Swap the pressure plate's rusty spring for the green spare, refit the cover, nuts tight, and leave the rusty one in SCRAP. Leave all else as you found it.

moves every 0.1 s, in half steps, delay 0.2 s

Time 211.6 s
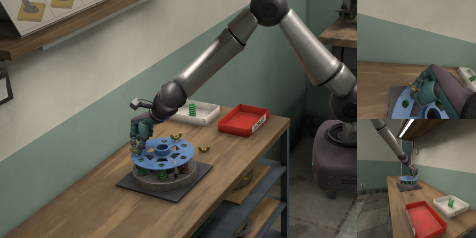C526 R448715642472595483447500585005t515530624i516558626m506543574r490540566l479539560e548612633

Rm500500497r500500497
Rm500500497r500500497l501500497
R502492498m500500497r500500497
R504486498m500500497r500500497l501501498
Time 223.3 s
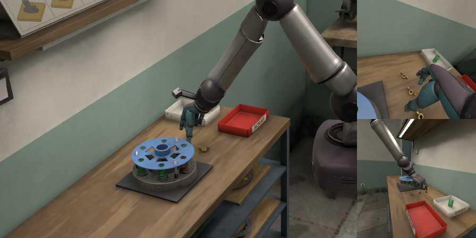C526 R485728686471595494480500598081t515495625i519600626m504580623r490540566l478539559e552608634

hold
hold
R502478500t500510501i500495501m500494500
R500454496t500516501i500488501m500488500
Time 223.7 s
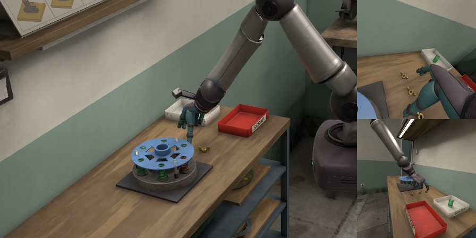C526 R485728686471595494480500598096t515488623i524606624m506606625r490540566l479539560e552608634

R495422488500496500500t500515501i500487501m500488500
R490402471500492500500t500506500i500489500m500488500
R481398444500484500500t500504500i500496500m500495500
R471410413500474500500t500503500i500496500m500495500
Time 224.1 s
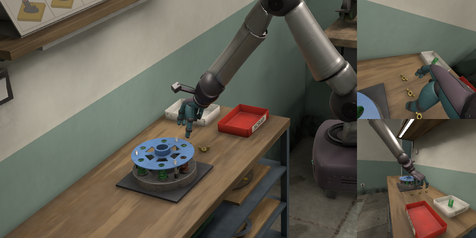C526 R484721685471595494480500598075t515504624i524593626m506594625r490540566l479539560e556606635

R461438386500466500500t500505500i499500500m500499500l500500499
R455464372500462500500t500509500i500497500m500497500r500500498l500500498
R451484363500460500500t500502500i500499500m500499500r499500500l500500499
R449494363500460500500t500497500i500498500m500499500l500500501
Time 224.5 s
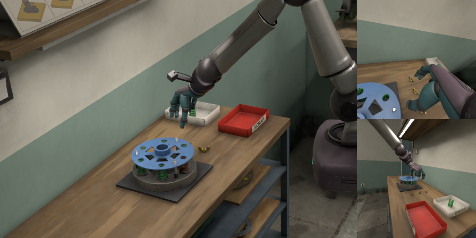C526 R479708672472595491467500594066t515508624i523589626m506589625r490540566l479539559e567600634

R455498370500462500500i500499500r500500501l500500501
R459500384498466500500t500497500e483506483
R469502409498472500500
R479504438498480500500
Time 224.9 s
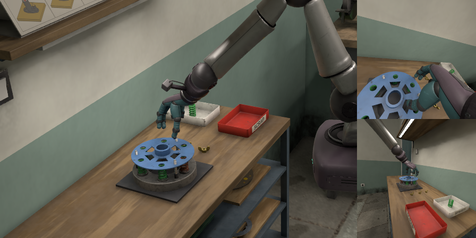C526 R471707650475596485447500585065t515507624i523587626m506587625r490540566l479539560e567600631

R489502465
R495502484500494500500
hold
hold
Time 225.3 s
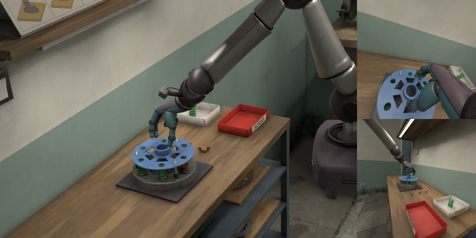C526 R468708642477596482440500580065t515507624i523587626m506587625r490540566l479539560e565600630

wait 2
R504510500t500505500i500496500m500495500
R504522500
R504532500i500496500m500495500
R502536500t500504500i500496500m500495500
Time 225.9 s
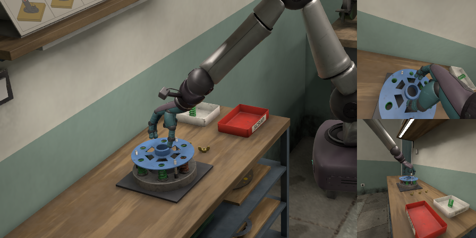C526 R467708641477596482439500580063t515508624i523586626m506586625r490540566l479539560e565601630

R502530500t500504500i500495500m500495500
R502524500t500504500i500495500m500495500
R504514502t500504500i500495500m500495500
Rt500504500i500495500m500495500
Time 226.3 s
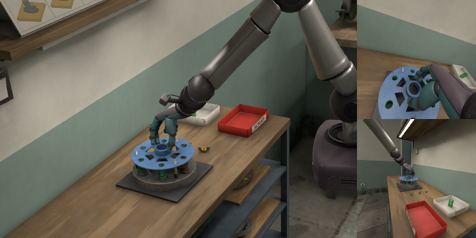C526 R468713641477596482439500579051t515513624i523580626m506579625r490540566l479539560e561602628

Rt500504500i500495500m500499500
Rt500499500i500499500m500499500
R502500500t501510498i500495499m500494498r500500499l500500499
Rt501521496i499490498m500489497r500500497l501500497
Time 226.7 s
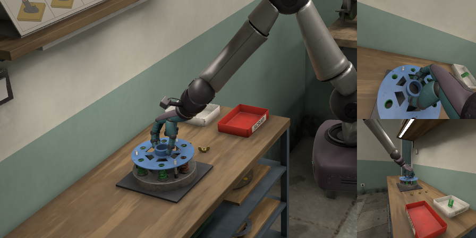C526 R468715641477596482439500579043t515517625i524575626m506576626r490540566l479539560e560603628

Rt502529493i499485497m500486496
Rr500500497l501501497
Rt502529492i498484496m499485495r500500497l501500497
Rr500500497l500500498
Rr500500497l500500498
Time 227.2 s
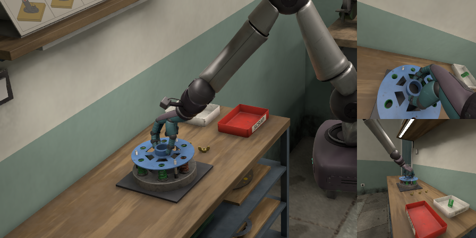C526 R468715641477596482439500580040t515519624i524574625m506574625r490540562l479539555e560603628

hold
Rt503529492r500501497l500501498
hold
hold
R502496502m500486496r499501498l500501499
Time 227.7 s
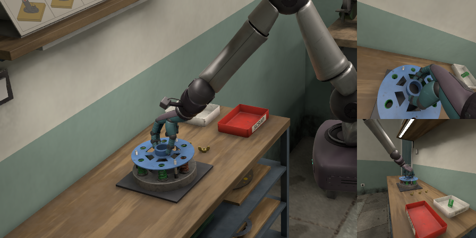C526 R468715641477596482439500579040t515519624i524574625m506574625r490541558l479540553e560603628

R502490502
R502482502
R502472500r500502499l500501499
R502460500
R498454498
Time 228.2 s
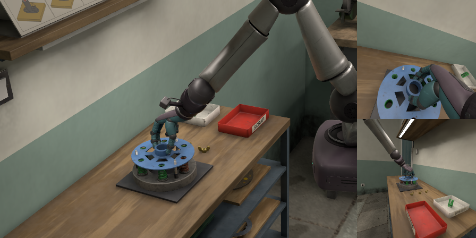C526 R468715641477596482439500580040t515519624i524574625m506574625r490542556l478541551e560603628

R477456486
R450464470
R416476449
R391488435
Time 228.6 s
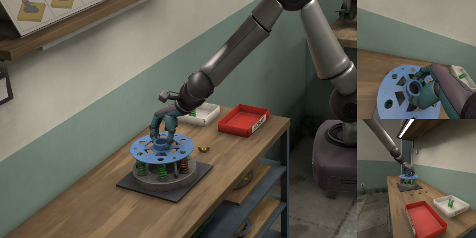C526 R467709641477596482439500580040t514519624i524574625m506574625r490543556l478542551e563601629

R374494423
R366496421e403568482
R364496418
R364498418
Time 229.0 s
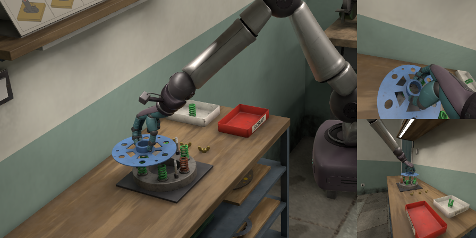C526 R452707632477596482439500579040t514519624i524574625m506574625r490543556l478542551e555606630

R366506419
R370518423
R389550435
R412580449
